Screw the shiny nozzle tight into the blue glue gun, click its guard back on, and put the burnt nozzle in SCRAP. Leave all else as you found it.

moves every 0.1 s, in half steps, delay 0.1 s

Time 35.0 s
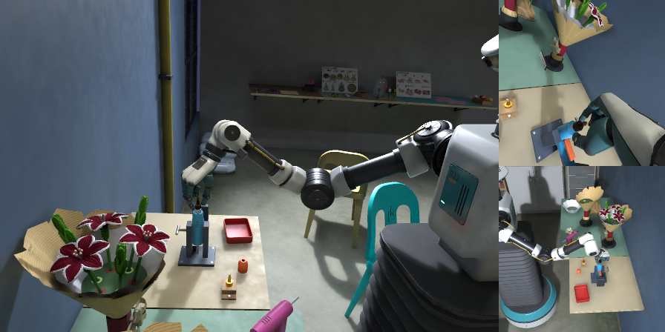C523 R468627471500600500413500451011t514528624i515566625m506544574r490540566l479539559e558616471

R501496496500628500500
R503496497502626501500
R503498497503628499500
R503496497503628499500
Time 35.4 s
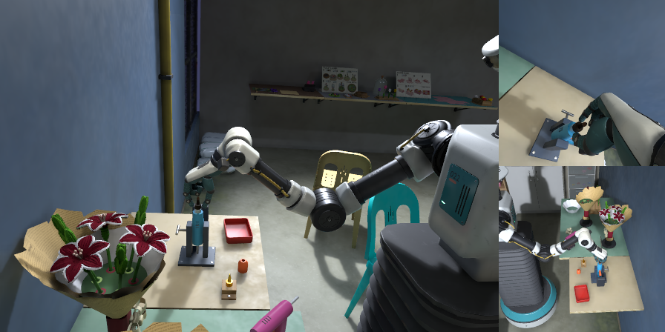C523 R469627471500600499406500534011t514528624i515566625m506544574r490540566l479539559e559619454

R501496496503628499500
R501496496503622499500t500504500i500496500
R501494496503600499500
R503494497503566499500i500496500
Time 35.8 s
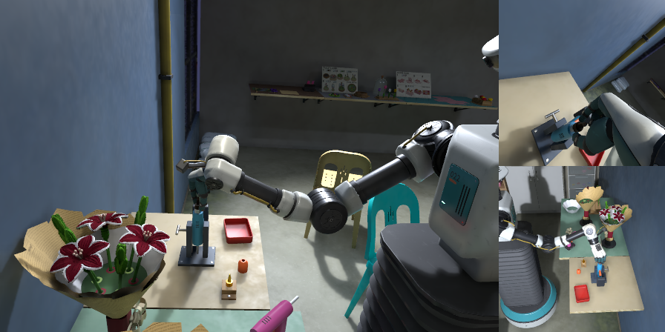C523 R468627471500600500462500593009t514530624i515564625m506544574r490540566l479539559e552606445

R505496498502506501500t501499500i501496500
R504496500500452500500t501502499i500497499
R504498500498408499500t501509498i501491497m500500498r500500498l500500499
R503496499498386499500t501515496i502486495m500500497r500500497l501500497
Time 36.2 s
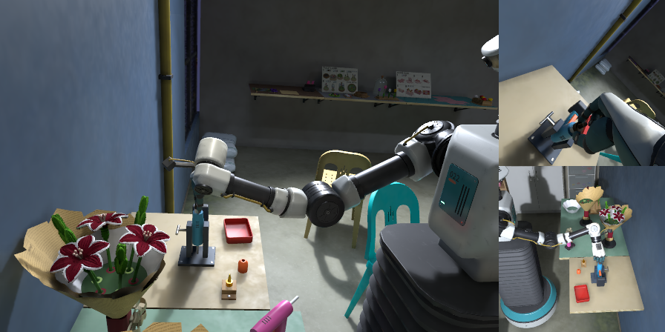C523 R469627471500600500459500591007t515531624i515562625m506544574r490540566l479539559e554611446

R501496498500374500500t502516495i503485494m500500497
R501496498502370501500t501515495i503484494m500500497r500500497l501501497
R501496496502370501500m500500497r500500497
R501494496499372502500m500500497l500500498
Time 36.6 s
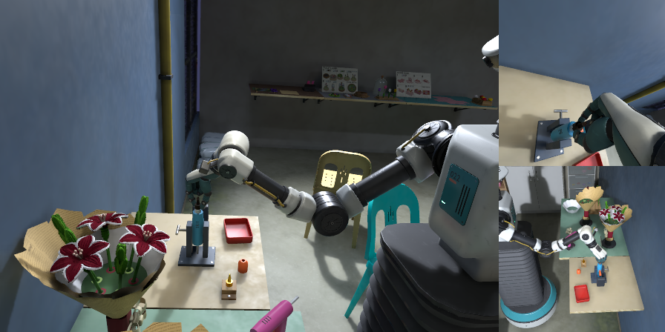C523 R468627471501600500405501530004t515533624i516561625m506544570r490540562l479540556e560619458

R501494496498372499500m500500497r500500497l500500498
R501496496498372499500
R501496496498378499500m500500497r500501497l500501498
R503494497498384499500
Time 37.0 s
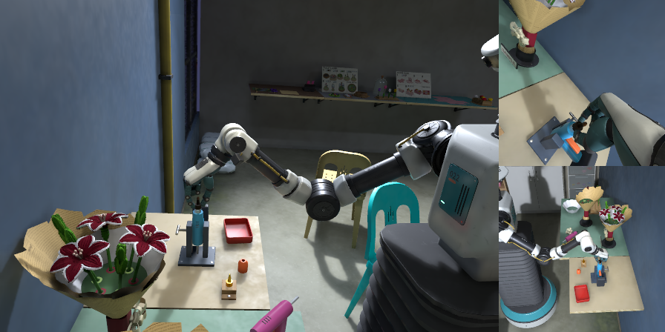C523 R468627471500600501415501448004t515533624i516561625m507544567r490540559l479540554e556612474

R503494497498398499500t501507498i501492498m500500499r500500499
R506494496497418501500t500499500i500499500m500500502r500499501l500499501
R505494498497460501500t500498500i500502500m500500502
R505496498500516500500r500500501
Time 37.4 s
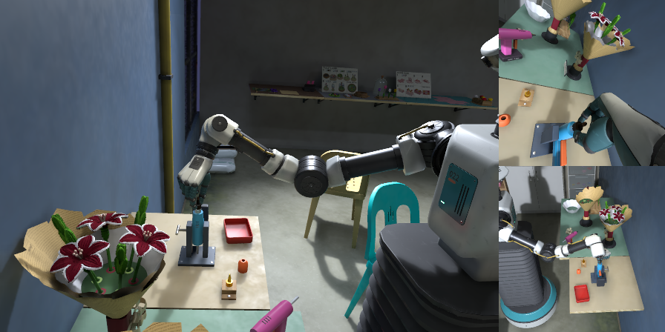C523 R468627471500600500462500407006t514532624i516562625m507544566r490540558l478540553e548598475

R504496500502568501500
R505498498500600500500
R503496497500616500500
R501496496500624500500
